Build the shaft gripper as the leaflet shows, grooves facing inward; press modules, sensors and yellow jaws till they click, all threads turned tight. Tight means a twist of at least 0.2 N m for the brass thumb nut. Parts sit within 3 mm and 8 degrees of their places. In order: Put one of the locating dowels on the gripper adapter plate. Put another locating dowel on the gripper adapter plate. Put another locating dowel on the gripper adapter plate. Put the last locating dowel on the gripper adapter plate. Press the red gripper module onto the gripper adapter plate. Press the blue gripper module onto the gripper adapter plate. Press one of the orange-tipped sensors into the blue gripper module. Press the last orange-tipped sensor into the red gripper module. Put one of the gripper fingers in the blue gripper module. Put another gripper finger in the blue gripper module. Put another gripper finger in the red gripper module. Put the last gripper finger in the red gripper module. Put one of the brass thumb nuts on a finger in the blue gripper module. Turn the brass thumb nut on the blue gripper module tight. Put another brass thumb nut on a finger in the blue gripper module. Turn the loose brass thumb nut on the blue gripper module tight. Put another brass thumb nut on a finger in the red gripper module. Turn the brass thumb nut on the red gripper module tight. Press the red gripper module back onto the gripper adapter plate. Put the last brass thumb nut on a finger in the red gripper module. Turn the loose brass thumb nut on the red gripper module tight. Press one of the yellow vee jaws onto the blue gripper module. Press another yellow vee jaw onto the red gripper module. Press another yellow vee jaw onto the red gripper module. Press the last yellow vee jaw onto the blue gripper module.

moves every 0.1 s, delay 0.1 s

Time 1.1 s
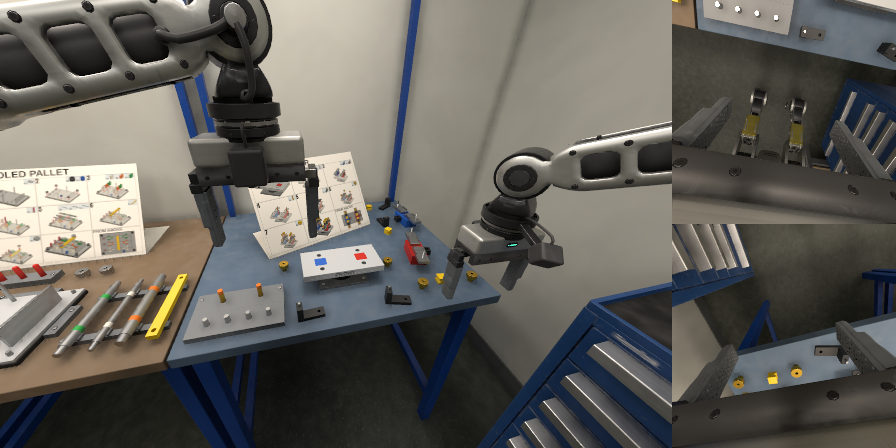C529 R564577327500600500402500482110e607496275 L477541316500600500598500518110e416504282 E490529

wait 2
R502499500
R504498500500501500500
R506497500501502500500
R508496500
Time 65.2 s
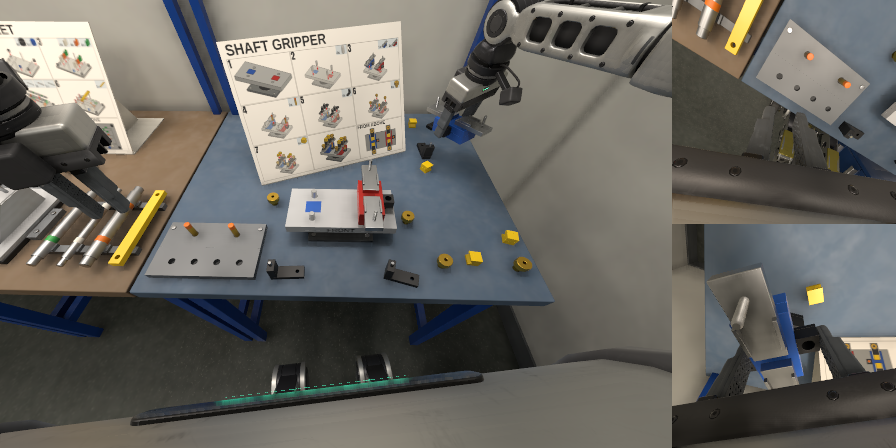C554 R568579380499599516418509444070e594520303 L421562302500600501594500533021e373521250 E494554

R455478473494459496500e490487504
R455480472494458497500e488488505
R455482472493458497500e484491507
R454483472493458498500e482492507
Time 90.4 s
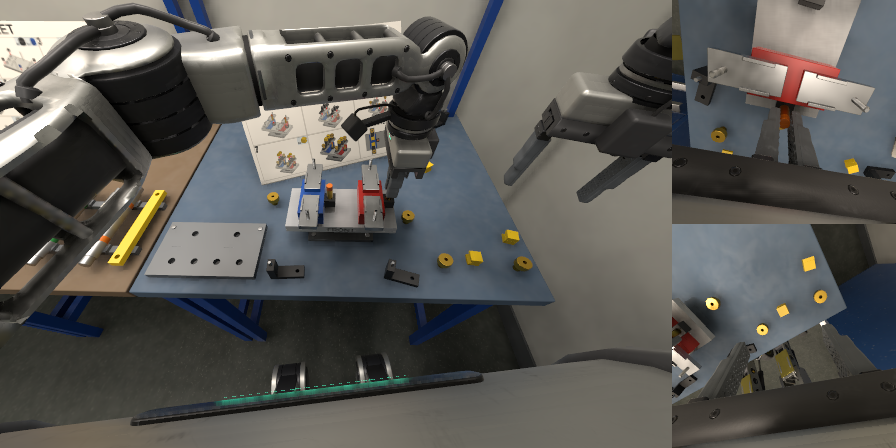C554 R573558308500600501594500465082e626522263 L526580328499600500502500600010e459523303 E494554

L500497500
L500496501
hold
hold
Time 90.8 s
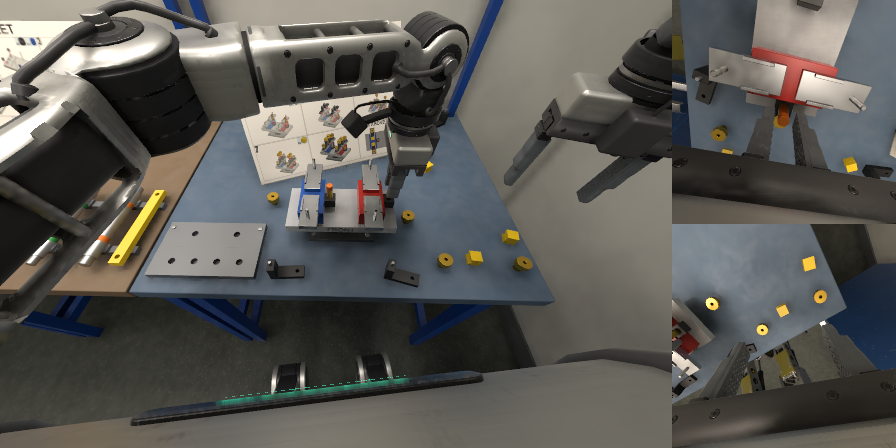C554 R573558308500600501594500465082e626522263 L526579328499600500502500600021e459523303 E494554

hold
L500492500
L499482499
L493473496
L485471491
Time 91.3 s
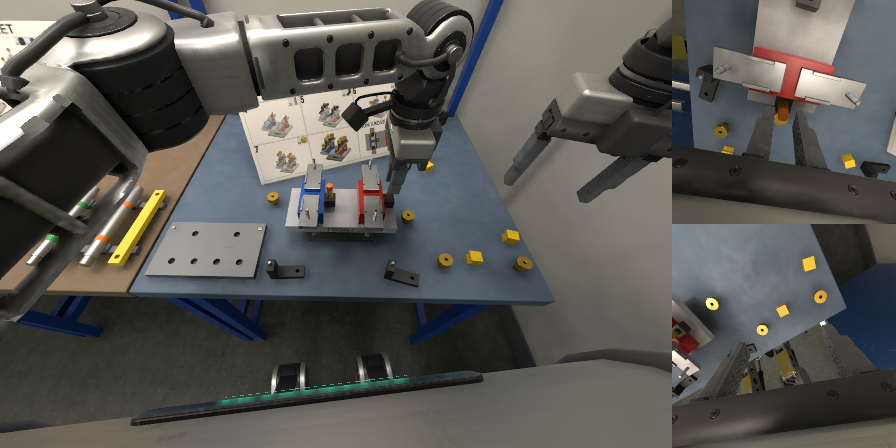C554 R573558308500600501594500465082e626522263 L526574328499600500502500600021e457519303 E494554

L472476484500499500500
L460484479500498500526
L454494475
L452500474500499500500
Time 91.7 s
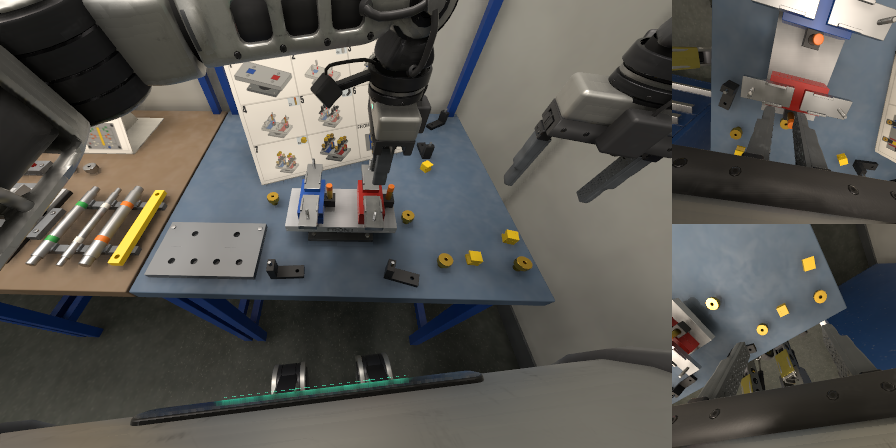C554 R573558308500600501594500465082e626522263 L512565320500600500501500600042e440515303 E494554

L452505474499499500500
L453508474499499500500
L454512474499498500500
L454517474
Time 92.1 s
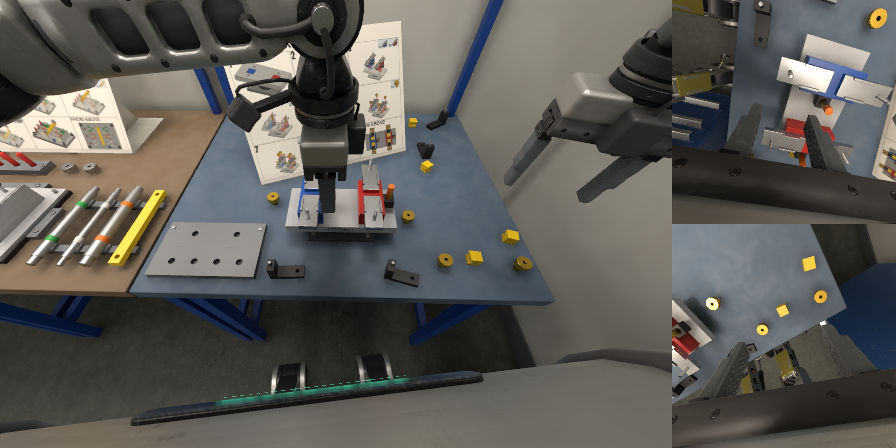C554 R573558308500600501594500465082e626522263 L495566311500600501500499600047e423516301 E494554

L457524476
L461530478499499501500
L469535483
L478537488500499500500
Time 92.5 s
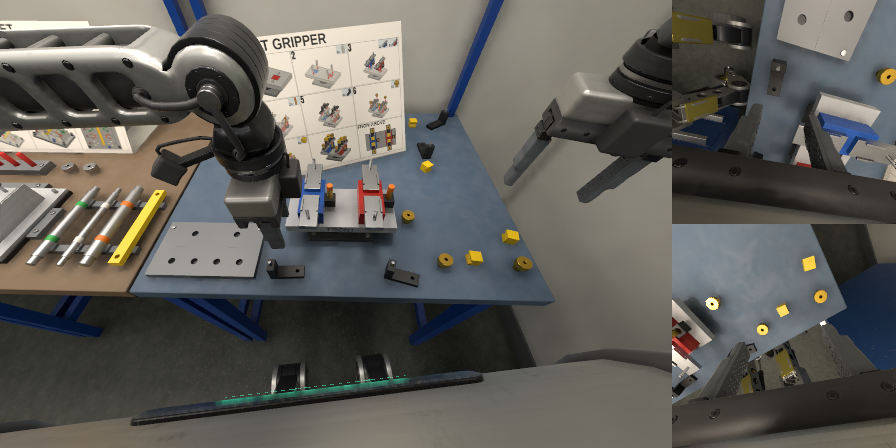C554 R573558308500600501594500465082e626522263 L475578300500600500497500600047e401524291 E494554

L488534493
L495526497
L499514499
L499505500
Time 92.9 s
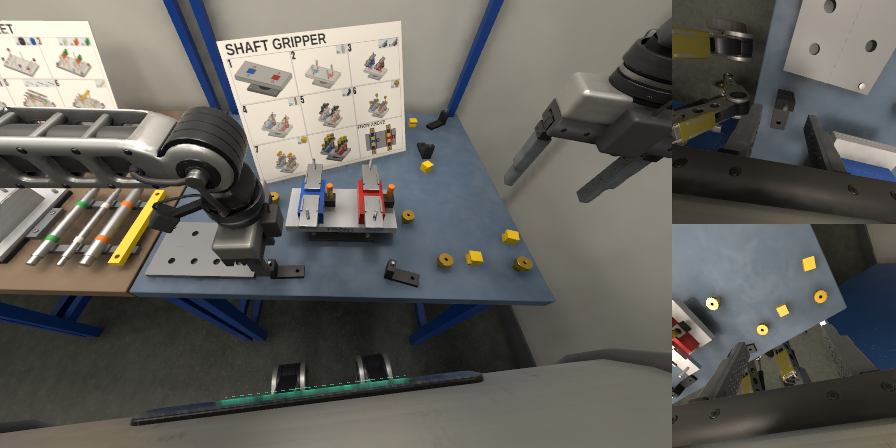C554 R573558308500600501594500465082e626522263 L470590297501600500497500600047e398530289 E494554

hold
L500500500
L501501500
L501511501
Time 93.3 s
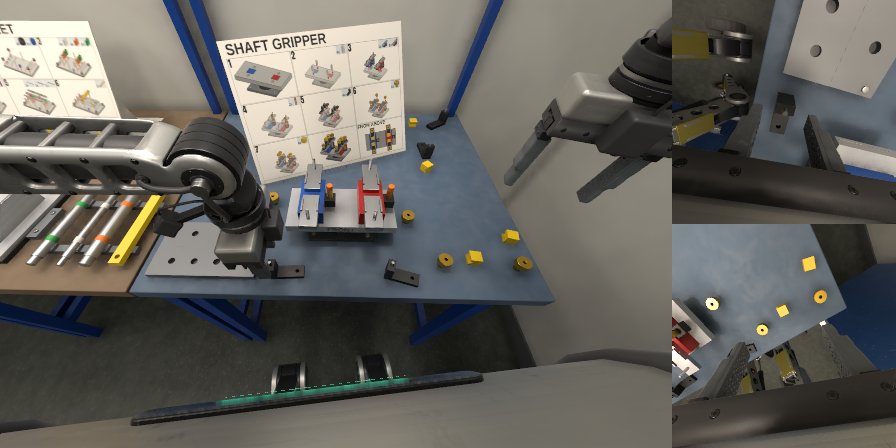C554 R573558308500600501594500465082e626522263 L470591297500600500497500600047e398530288 E494554

L500521501
L500522501
L500517501e503505501
L500509500
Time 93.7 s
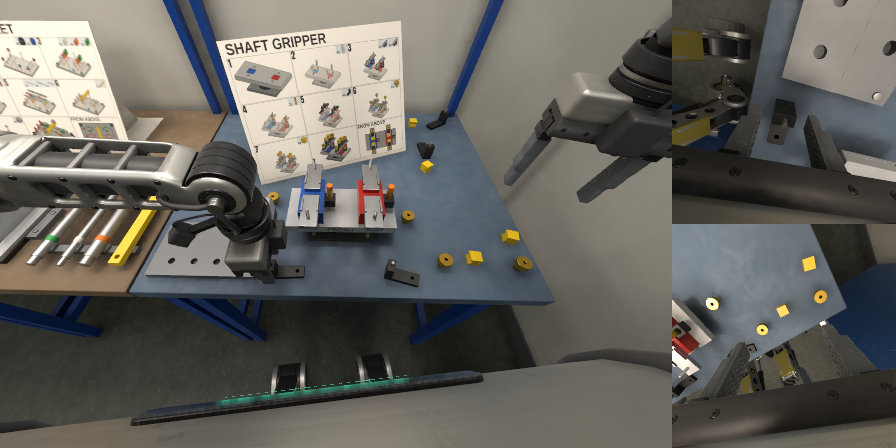C554 R573558308500600501594500465082e626522263 L470599297500600500497500600047e399534288 E494554

hold
L500500500
L500500500499499500460
L501500500499500500460
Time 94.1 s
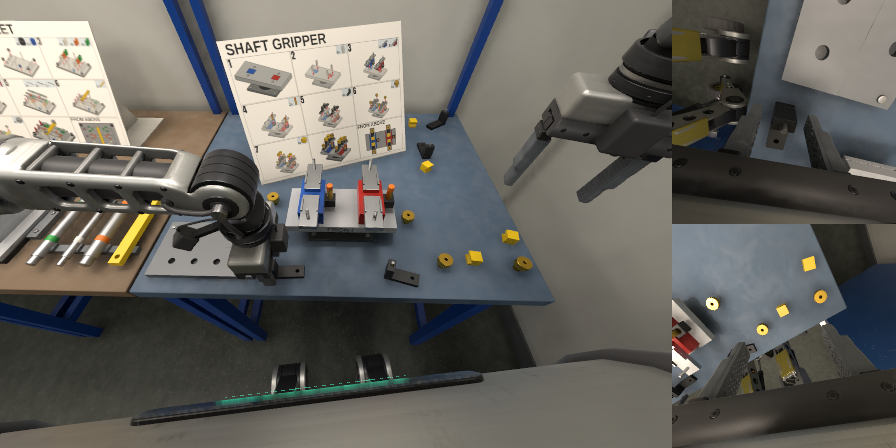C554 R573558308500600501594500465082e626522263 L470600297500600500497500600047e399534289 E494554

L501500500500500500464
L500500500
hold
hold
hold
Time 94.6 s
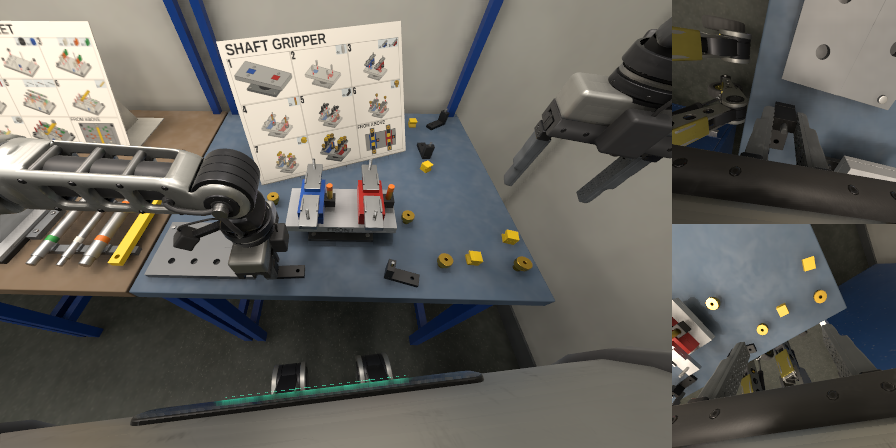C554 R573558308500600501594500465082e626522263 L470600297500600500496500600023e399534289 E494554

L500487500
L500472501
L500460502500499501500
L501454502500498501500
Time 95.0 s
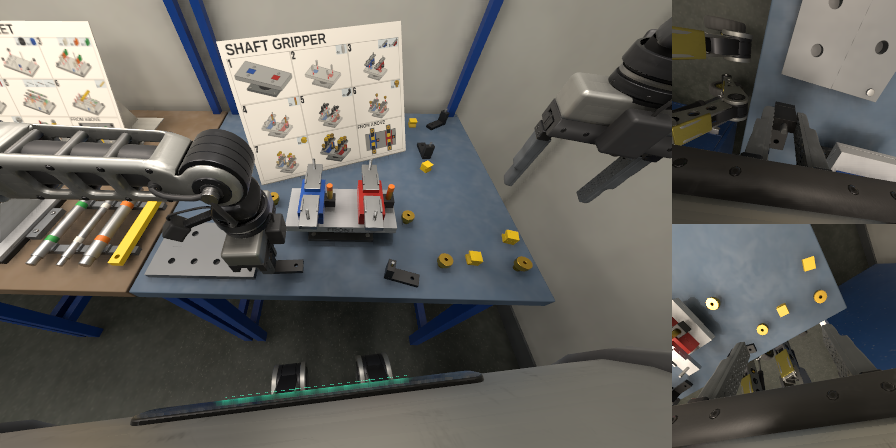C554 R573558308500600501594500465082e626522263 L470590298500600500496500600023e399529289 E494554

L502450503500496500500
L503448504500494500500
L504448508500490500500
L506450512500485500500e509471502
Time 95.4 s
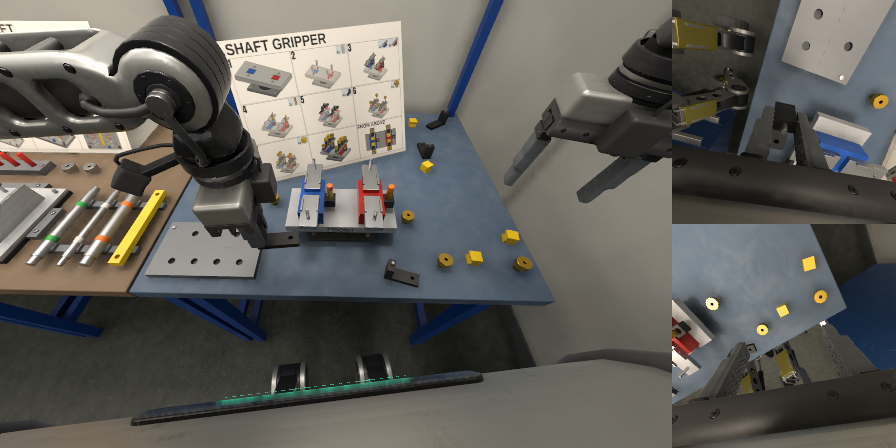C554 R573558308500600501594500465082e626522263 L471568300500600500486500599023e400518289 E494554

L510454519499477500500e513472504
L513461526500470500500e520475507
L517478533500462500500e521483509
L519495538500455500500
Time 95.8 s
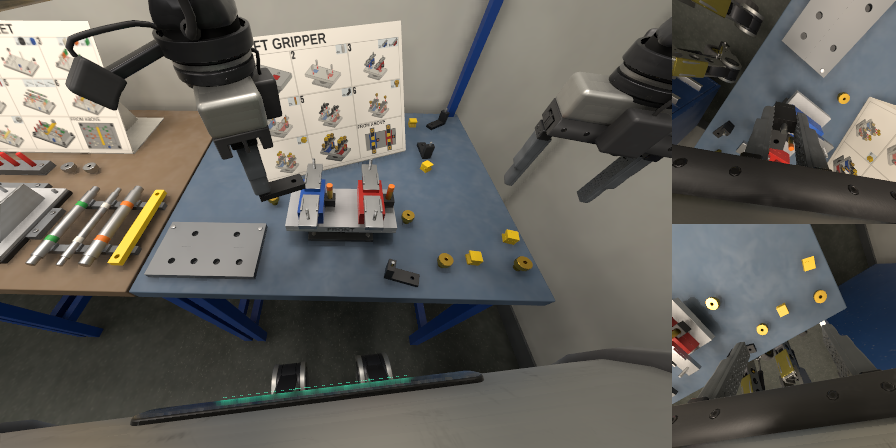C554 R573557308500600501594500465082e626522263 L476552308500600500453500588023e405509291 E494554

L520509540500452500500
L520517540501453500500
L518523537501457500500
L516525532501462500500
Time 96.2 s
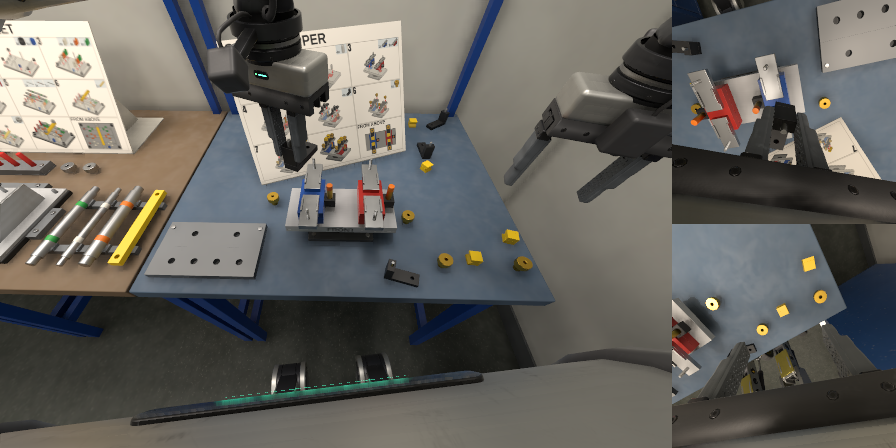C554 R573557308500600501594500465082e626522263 L484556325500600499407500537023e417507296 E494554

L511525523501473500500
L506522513501484499500
L502514506501493499500
hold
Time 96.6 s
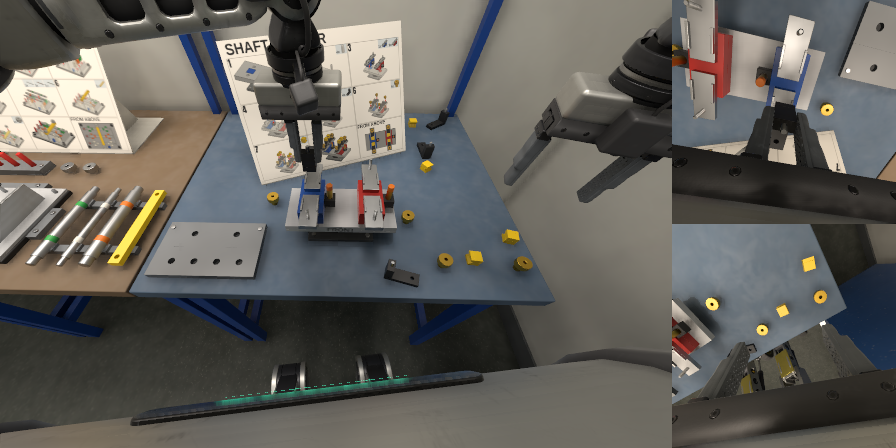C554 R573557308500600501594500465082e626522263 L488566333501600500400501503023e424511300 E494554

hold
hold
L501502500498500501500
L501504500497501501500
L501504500
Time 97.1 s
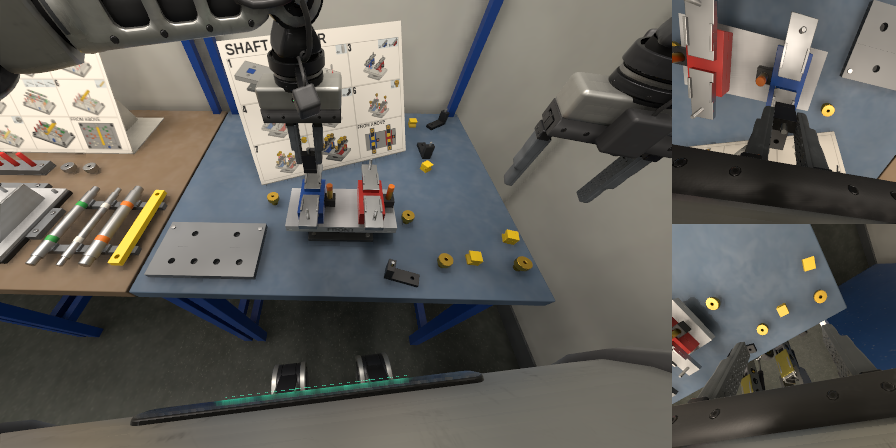C554 R573557308500600501594500465082e626522263 L489567334500600498400500502023e425513301 E494554

hold
hold
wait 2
L499500501
L499501501
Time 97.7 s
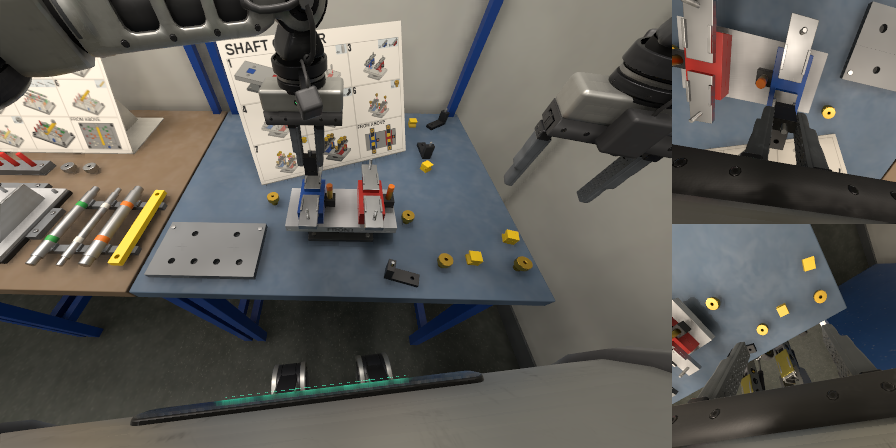C554 R573557308500600501594500465082e626522263 L489568334500600497400500503023e425513301 E494554

L500503501
L500505500
L500506500
L500505500
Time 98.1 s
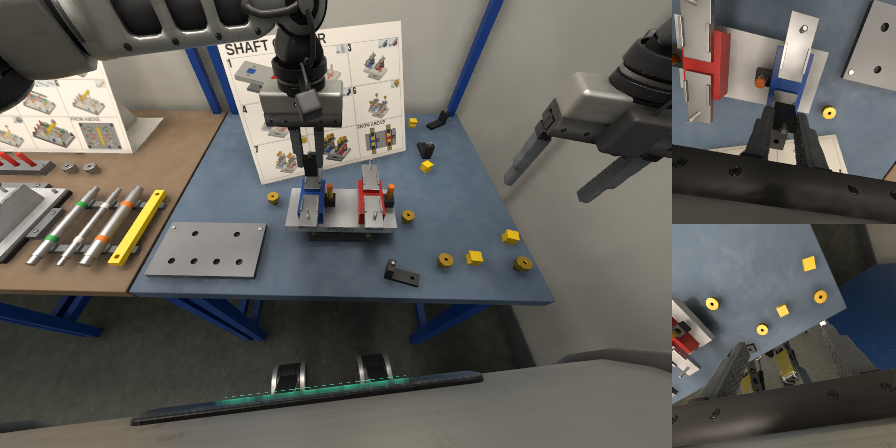C554 R573557308500600501594500465082e626522263 L488569334500600497400500503023e425514301 E494554

L500505500
L500505500
L500505500
L500505500
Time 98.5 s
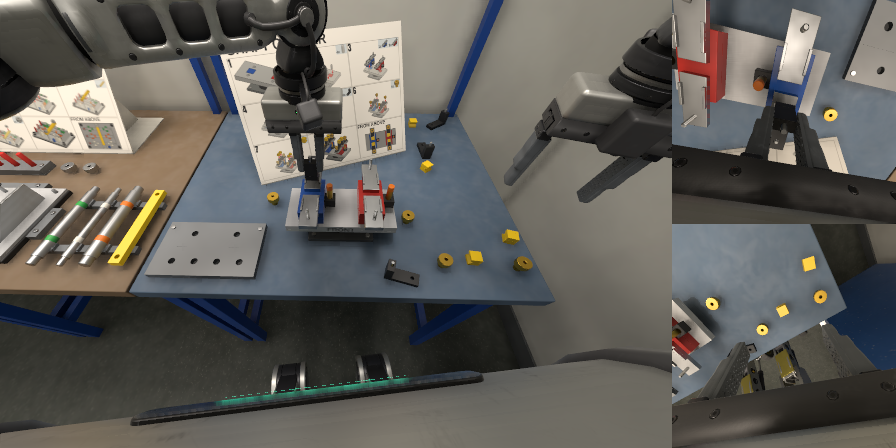C554 R573557308500600501594500465082e626522263 L488571334500600497400500503023e425515301 E494554

L500505500
L500505500
L500505499
L500505499
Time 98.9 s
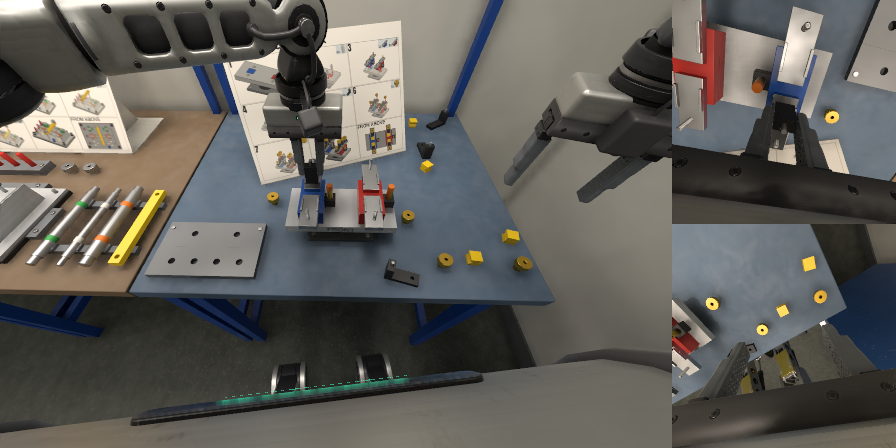C554 R573557308500600501594500465082e626522263 L488573334500600497400500503023e425516301 E494554

L500505500
L500507501
L500508501
L500500501500500500500
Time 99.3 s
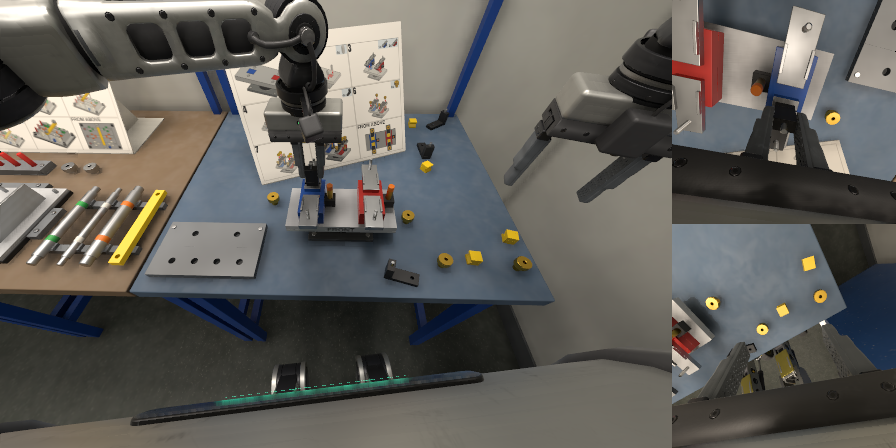C554 R573557308500600501594500465082e626522263 L489575334500600499400500503023e425516301 E494554

hold
hold
hold
hold
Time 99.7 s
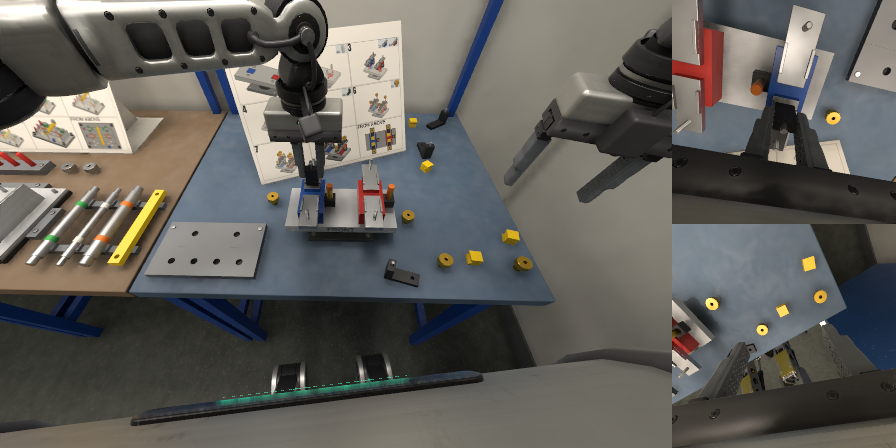C554 R573557308500600501594500465082e626522263 L489575334500600498400500503023e425516301 E494554

hold
L500501500499499500500
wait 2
L500501500499500500511
hold
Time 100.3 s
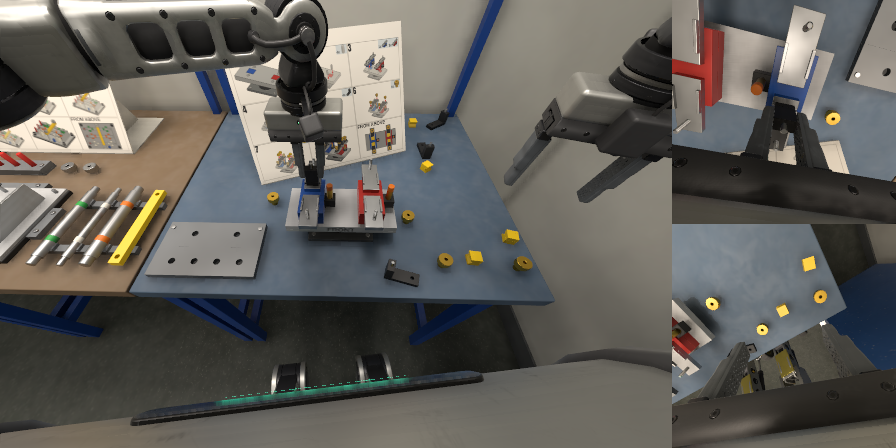C554 R573557308500600501594500465082e626522263 L489575334500600498400500503023e425516301 E494554

hold
hold
hold
hold
R493500505500499500500 L500483500
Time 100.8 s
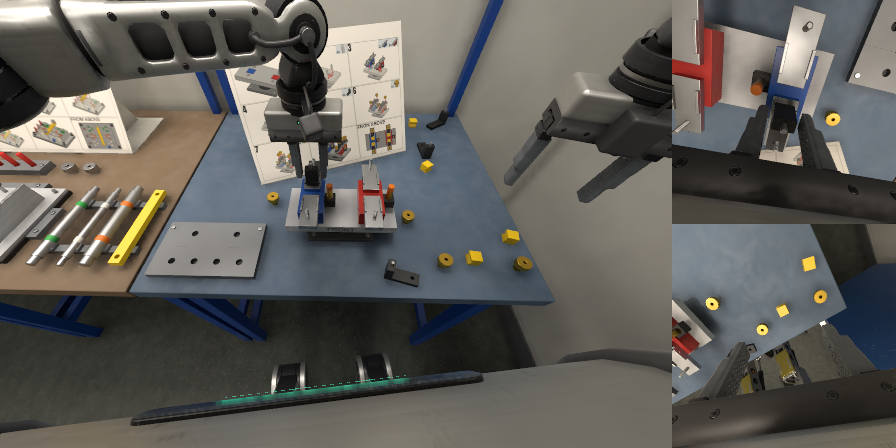C554 R573557308500600501594500465082e626522263 L489575334500600497400500503034e425517301 E494554

R486500511500497500500 L501467499500502500500
R482504515500496500500 L507468490501512501500
R482509515500496500500 L516480478501524502500
R485512512500497500500 L524492466500532501500
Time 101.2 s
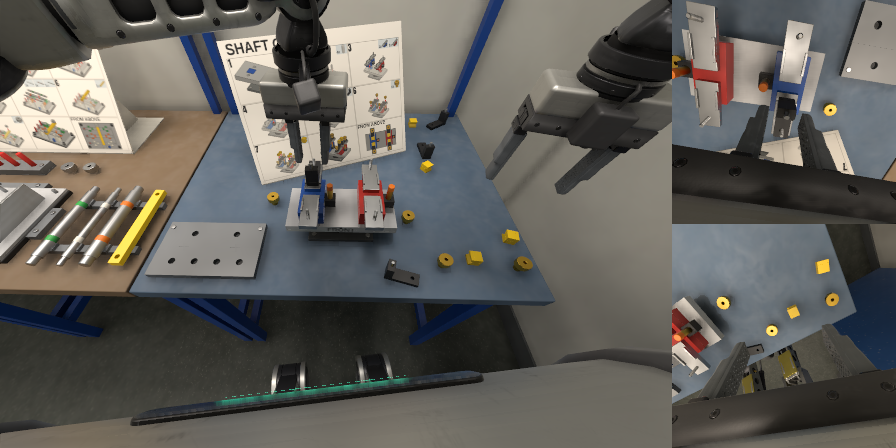C554 R566559313500600500595500470082e623520271 L492563329499600498402499521034e427511301 E494554

R490511509500498500500 L528501460500536500514
R495507504 L529510459500537500500
L529514460499537500500
L529518461499537499500
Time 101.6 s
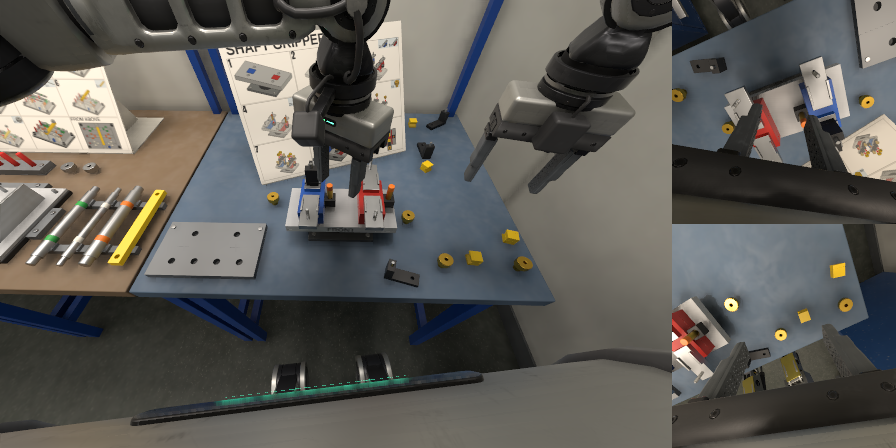C554 R563562315500600500596500471082e621521275 L502565314498600499422498563048e432511302 E494554

R500500500 L529522463499537499500
L530527468499539499500
L531531474500542498500
L529532485500542498500
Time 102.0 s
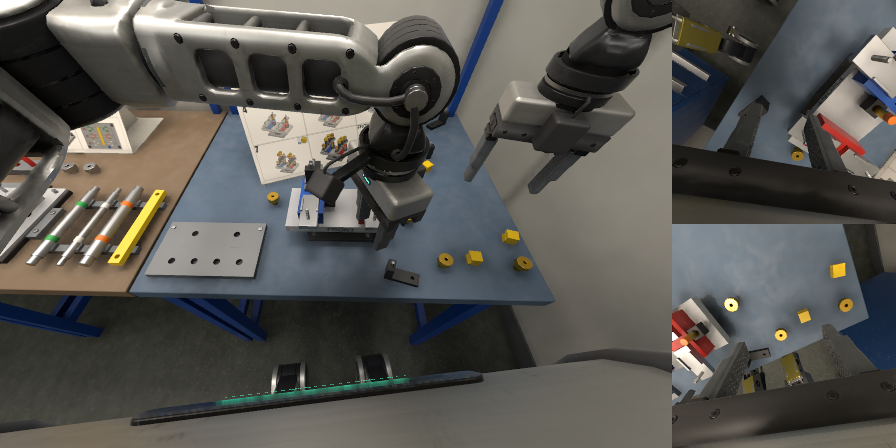C554 R563562315500600500596500471082e621521275 L515576300498600500470500595048e443516304 E494554

L524532494499539499500
L518528500499532499500
L513522501500524499500
L506512501500513499500
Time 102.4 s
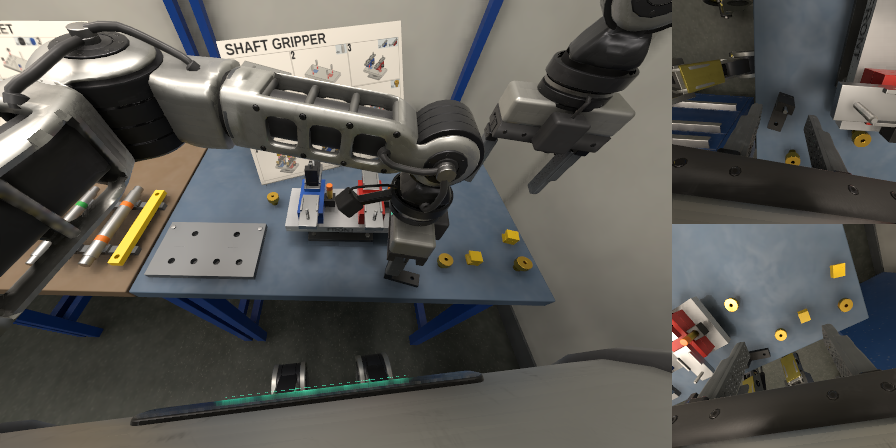C554 R563562315500600500596500471082e621521275 L525588297499600499523501597048e453525304 E494554

L502504500
L500500500500500500500
L500500500
L500502500
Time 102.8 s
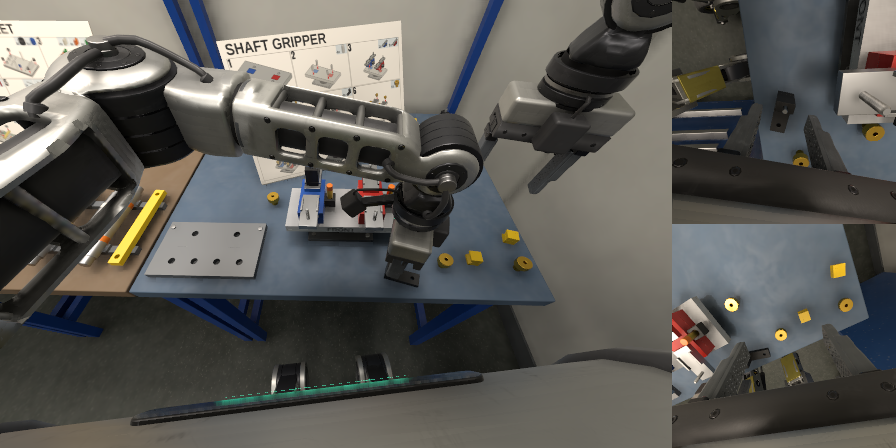C554 R563562315500600500596500471082e621521275 L526590297500600499530501595048e455527304 E494554

L499511501501500500500
L499521501
L499523500
L500518500
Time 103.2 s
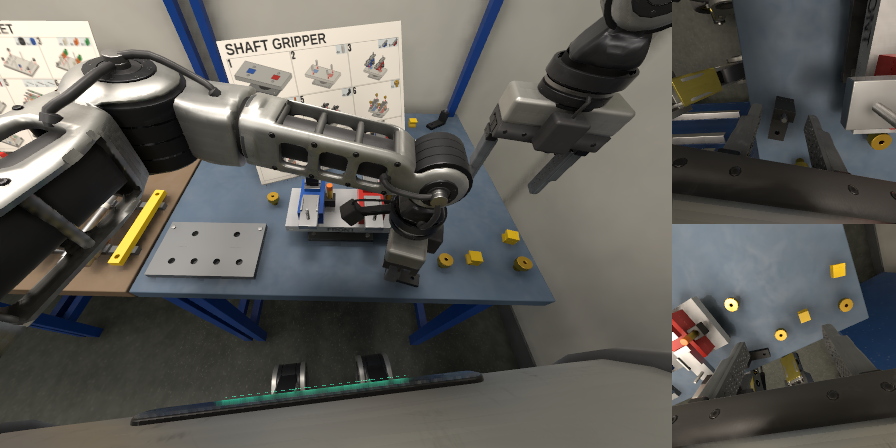C554 R563562315500600500596500471082e621521275 L526598297500600500530500595048e455530304 E494554

L500510500
hold
hold
L500500500500500500460
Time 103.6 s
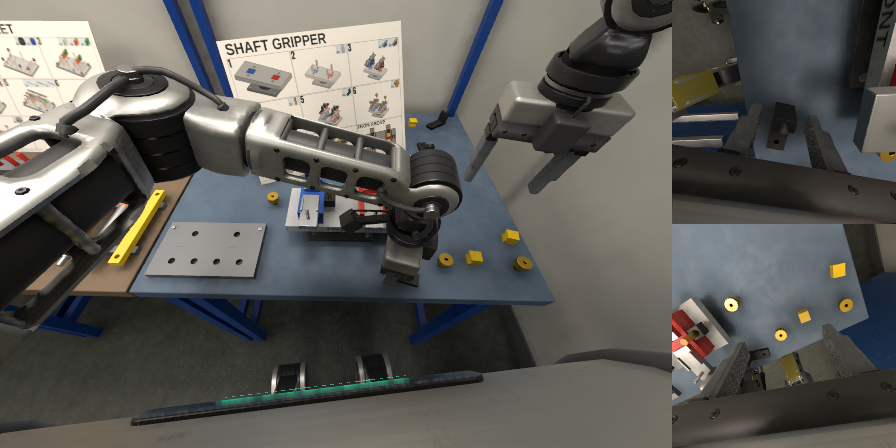C554 R563562315500600500596500471082e621521275 L526600297500600500530500595048e455532304 E494554

L500500500500500500460
L500500500500500500463
hold
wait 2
L500487500
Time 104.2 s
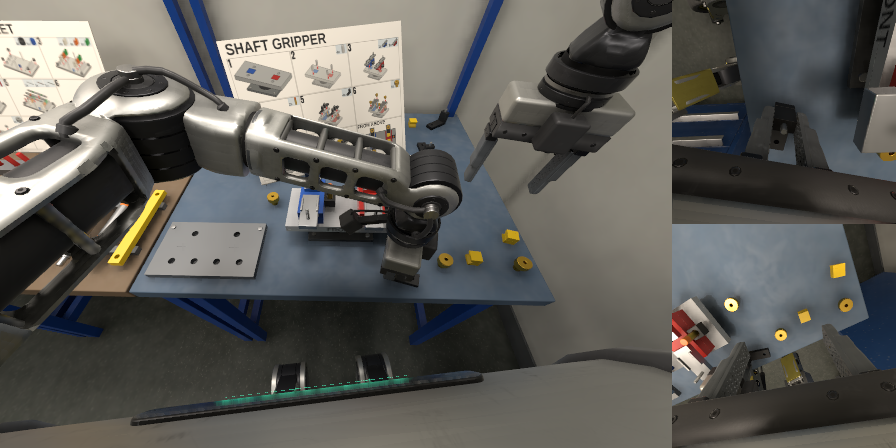C554 R563562315500600500596500471082e621521275 L526600297500600500530500595023e455531304 E494554

L500472501500501500500
L498459502500502500500
L496452503500504500500
L493449505500507500500
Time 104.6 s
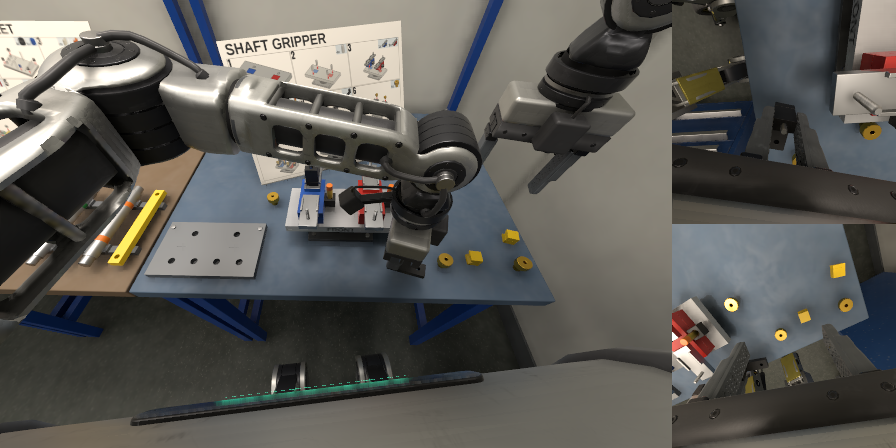C554 R563562315500600500596500471082e621521275 L525587298500600500532500595023e454526304 E494554

L489449507500511500500
L482452512500517501500
L476458517500524501500
L468469523500531500500
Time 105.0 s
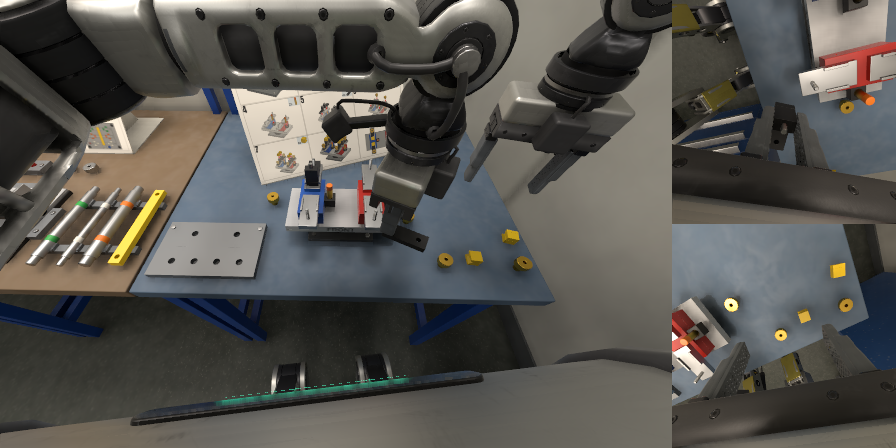C554 R563562315500600500596500471082e621521275 L519566302500600501551500586023e448515304 E494554

L461480527500538500500
L458492529500542500500
L457501530500543501500
L460508528500540501500
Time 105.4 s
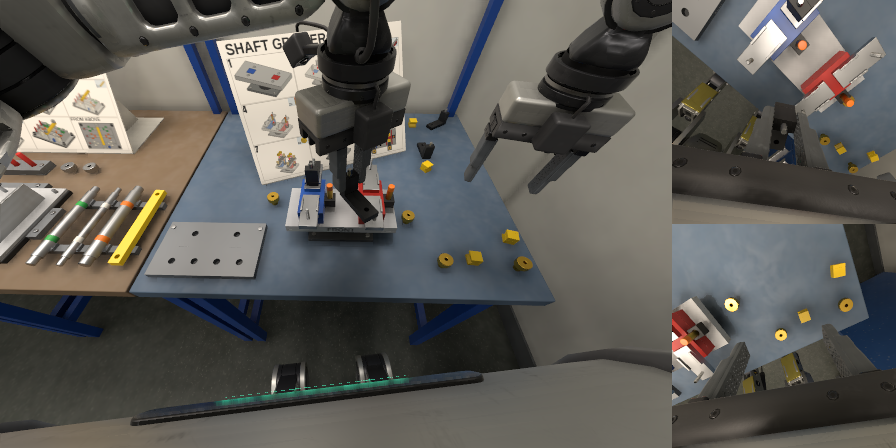C554 R563562315500600500596500471082e621521274 L500559315500600501592500538023e430515302 E494554

L465511524500536501500
L474515517500526501500
L484517511500516500500
L493512505
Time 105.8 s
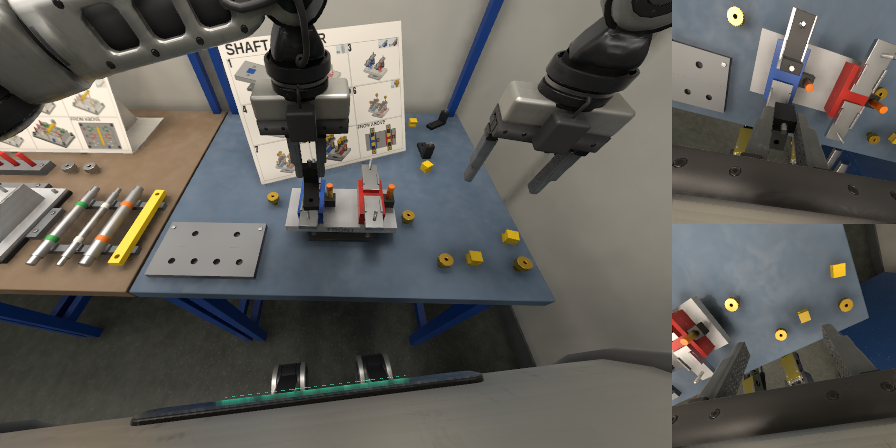C554 R563562315500600500596500471082e621521274 L489564322500600500600500501023e422519301 E494554

L499504501500502500500
hold
hold
L500502500502501500500
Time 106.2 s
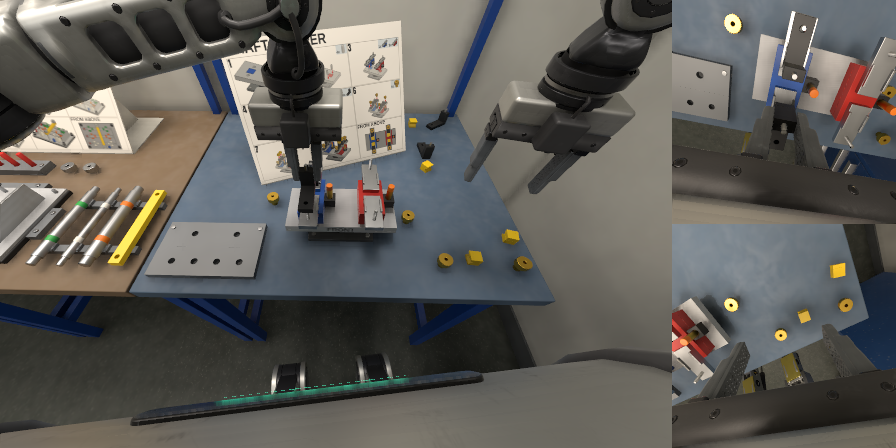C554 R563562315500600500596500471082e621521275 L488566323500600500600500497023e420521300 E494554

L500504500503502501500
L500503500
L501501500501501500500
hold
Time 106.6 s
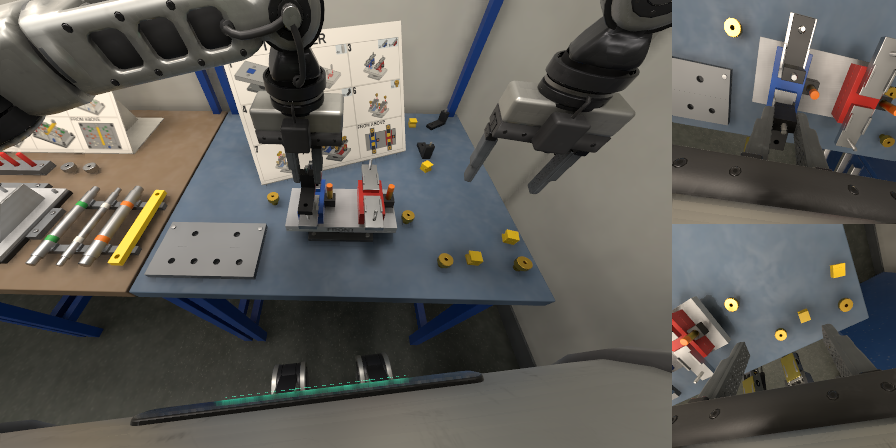C554 R563562315500600500596500471082e621521275 L488567323499600503600501495023e420521300 E494554

hold
hold
L499500500500499500500
hold
L500502500
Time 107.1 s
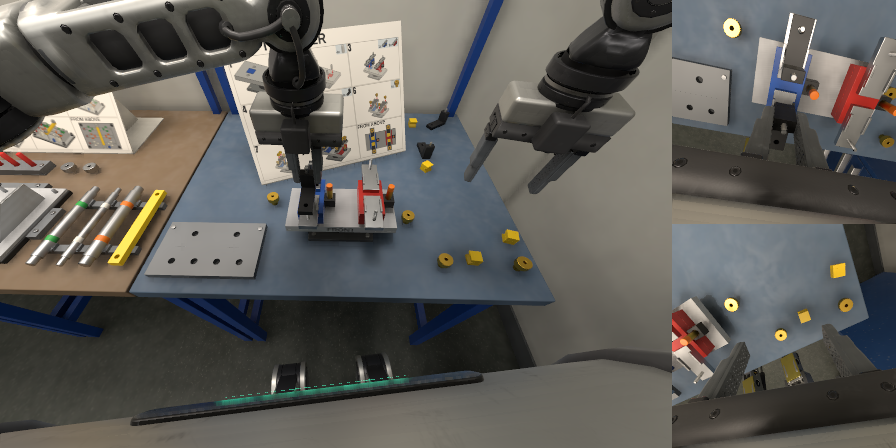C554 R563562315500600500596500471082e621521275 L488567323499600504600501496023e420521300 E494554

L500505500
L500506500
L500505500
L500505500
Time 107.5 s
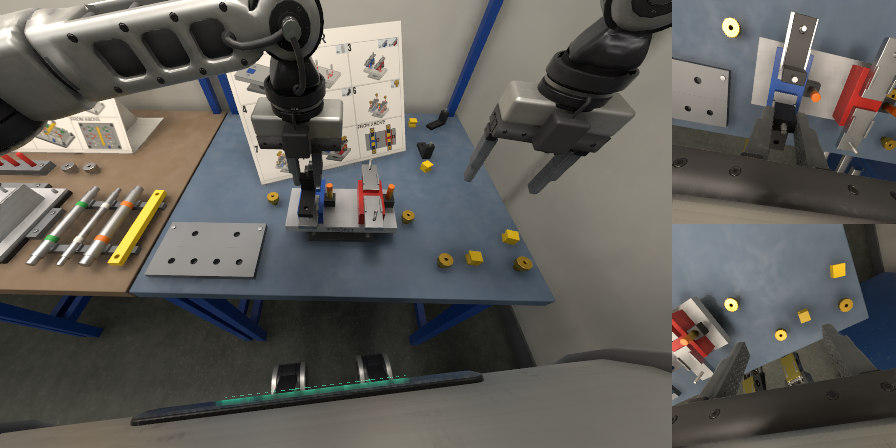C554 R563562315500600500596500471082e621521275 L488570323499600504600501496023e420522300 E494554

L500505500
L500505500
L500505500
L500506500
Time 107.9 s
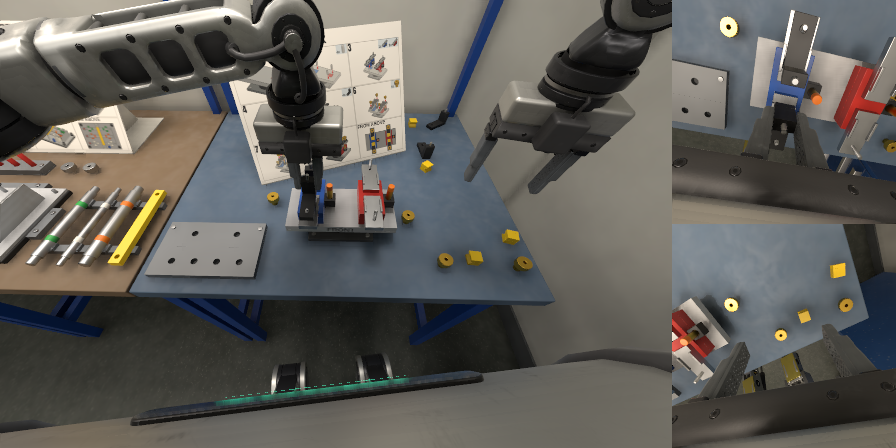C554 R563562315500600500596500471082e621521275 L488572323499600504600501496023e420523300 E494554

L500506500
L500505500
L500504500
L500505500
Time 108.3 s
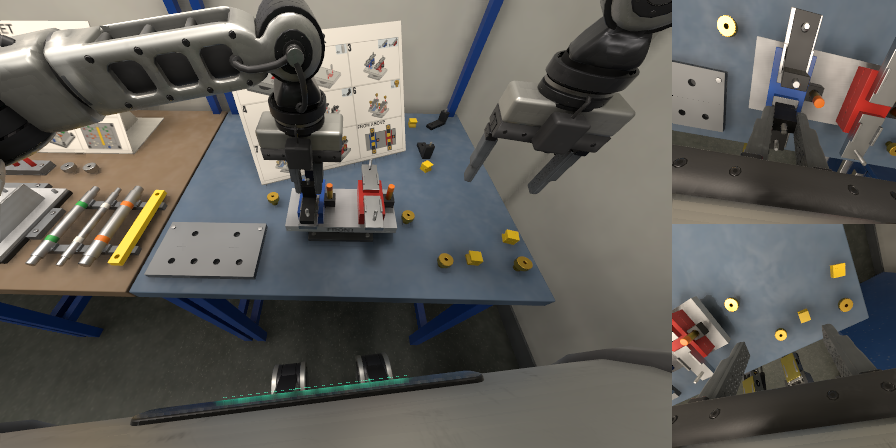C554 R563562315500600500596500471082e621521275 L488574323499600504600501496023e420525300 E494554

L500506500
L500508500500500500500
L500509499
L500500500
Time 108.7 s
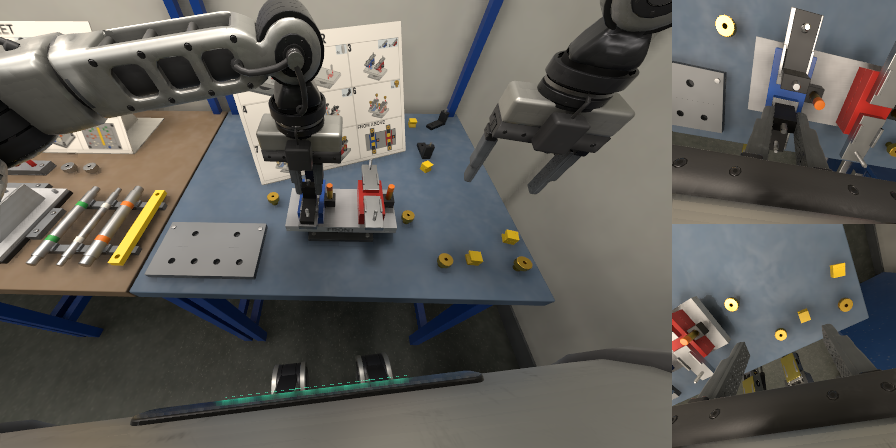C554 R563562316500600500596500471082e621521275 L488575324500600503600500496023e420525301 E494554

hold
hold
L500500499
hold
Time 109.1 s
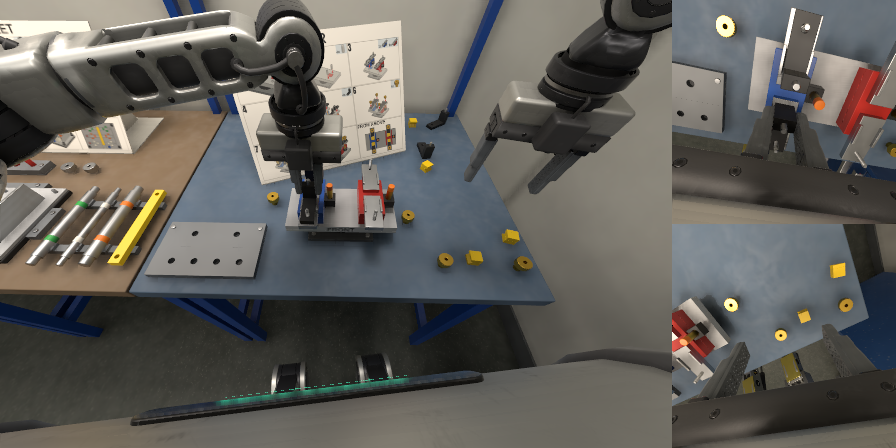C554 R563562315500600500596500471082e621521275 L488575324499600503600501496023e420525300 E494554

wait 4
L500501499500500500511
hold
hold
hold
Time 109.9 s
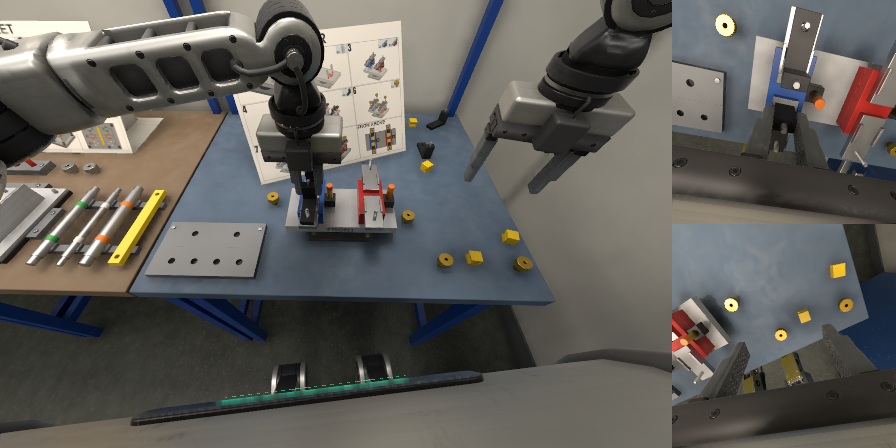C554 R563562315500600500596500471082e621521275 L488575323499600503600501496034e419525300 E494554

L500500500
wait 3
R500496509501511500466 L500482500
R501492520502524500500 L498466499
R501496530503535501500 L490466497500498500500
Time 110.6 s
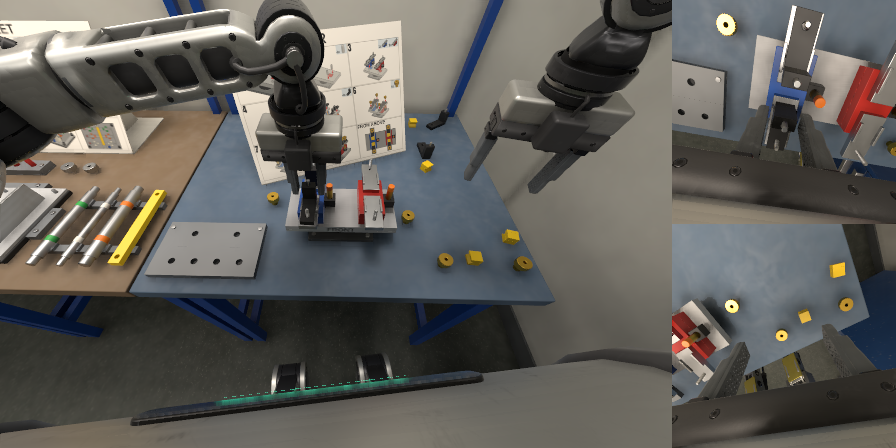C554 R563562317500600501594500466082e621521275 L488572323499600503600501496034e420524300 E494554

R501504537504542502500 L479476493499495500500
R501510541505547502500 L467483489499492500500
R501513541505549503500e490499515 L459487487500491500500
R501515541505549504500 L455491486499490499500
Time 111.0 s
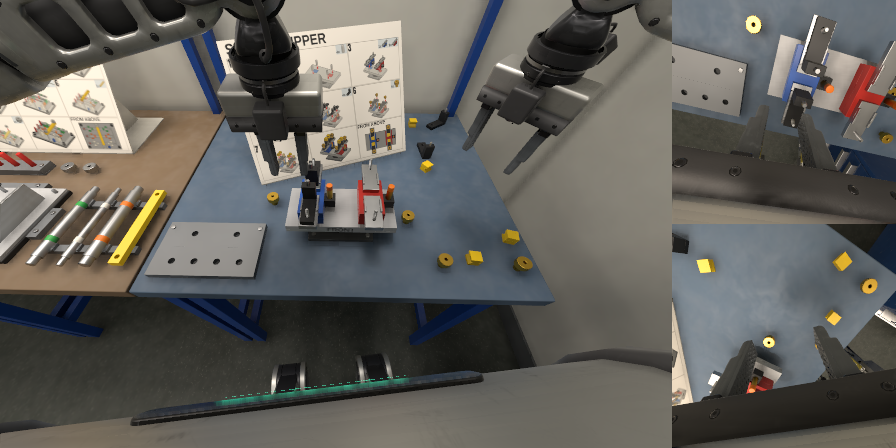C554 R564563332500600506558505419050e617520282 L480560320499600503600501503034e412519297 E494554

R502515542505549505500 L453494485499490499500
R502516543505549506500 L452497485499489500500
R501517543506549506500 L453497484499489500500
R501518542505549507500e484504518 L453498484499490500500
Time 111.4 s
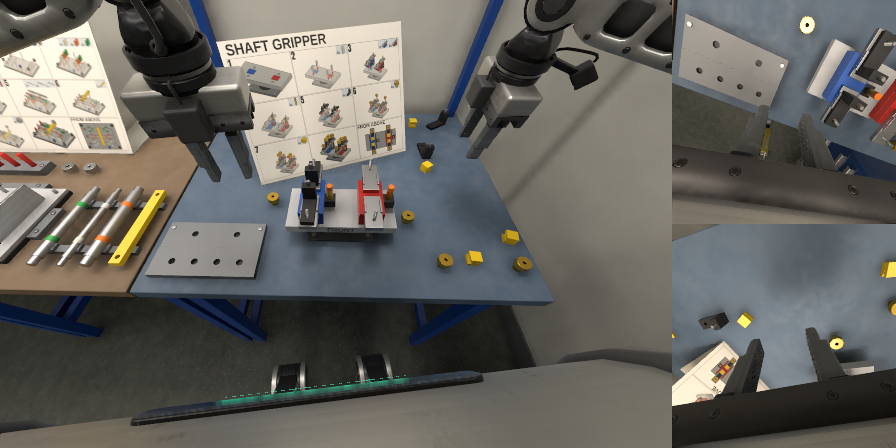C554 R564570352500599513479513403048e610523291 L457557313500600502598499520034e391520281 E494554

R501518542505549509500e483504518 L453499485499490500500
R501519542505549509500e482508517 L453500485498489500500
R502522542505548510500e480510518 L454502485498489500500
R502522541505545510500 L457505487499491501500
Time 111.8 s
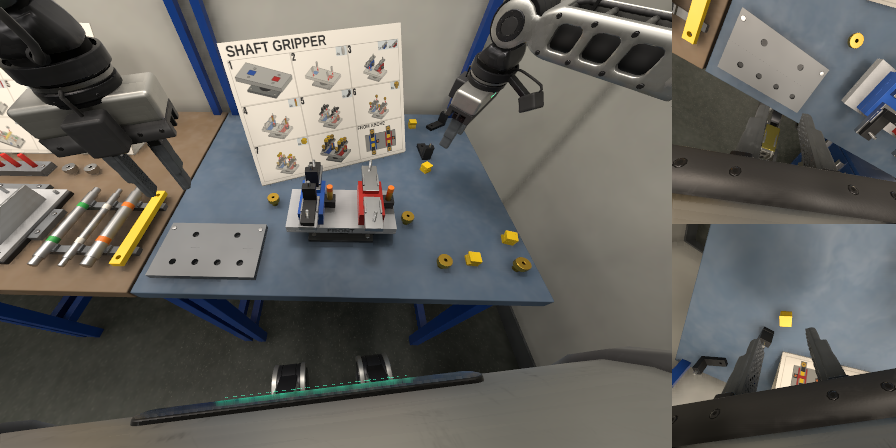C554 R565578370500598520419511443048e602525299 L437557307501600501594499535034e378522264 E494554

R501523537505541509500 L463507488499492501500
R500523528504530507500 L473511491500494500500
R500520518503519505500 L483513495500496500500
R501512509502509503500 L492509498
